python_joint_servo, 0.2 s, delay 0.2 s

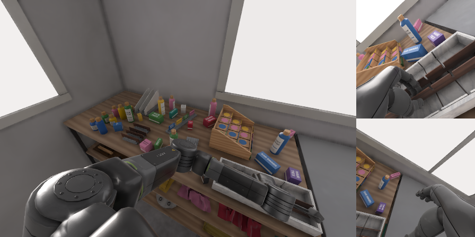R joints 109 33 -75 81 -106 91 -134, 572 -166 447, 0 0 -100, 100 0 0, 96, tips 15 -12 123, 21 106 124, 4 106 125, -13 107 122, -28 104 102. L joints 60 9 -87 90 16 -92 95, 492 -23 48, 12 2 -99, -96 -25 -12, 11, tips 15 -33 125, 23 -59 126, 7 -60 125, -10 -42 57, -22 -41 52. Torso joints 335. Base. Head 42 36. Camera 66 57 641, 59 54 -60, 67 -74 -1
right.servo_j([1.898, 0.570, -1.317, 1.407, -1.858, 1.588, -2.342])
right.gripper.move(0.096)
right.move_thumb(0.015, -0.012, 0.123)
right.move_index(0.021, 0.106, 0.124)
right.move_middle(0.004, 0.106, 0.125)
right.move_ring(-0.013, 0.107, 0.122)
right.move_little(-0.028, 0.104, 0.102)
left.servo_j([1.051, 0.164, -1.514, 1.572, 0.280, -1.597, 1.662])
left.gripper.move(0.011)
left.move_thumb(0.015, -0.033, 0.125)
left.move_index(0.023, -0.059, 0.126)
left.move_middle(0.007, -0.060, 0.125)
left.move_ring(-0.010, -0.042, 0.057)
left.move_little(-0.022, -0.041, 0.052)
torso.move(0.335)
base.move(0.000, 0.000, 0.000)
head.move(0.732, 0.630)

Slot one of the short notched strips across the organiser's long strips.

left.servo_j([1.117, 0.216, -1.429, 1.668, 0.358, -1.669, 1.592])
left.gripper.move(0.014)
left.move_thumb(0.015, -0.032, 0.125)
left.move_index(0.023, -0.062, 0.126)
left.move_middle(0.007, -0.061, 0.125)
left.move_ring(-0.010, -0.040, 0.063)
left.move_little(-0.022, -0.040, 0.058)
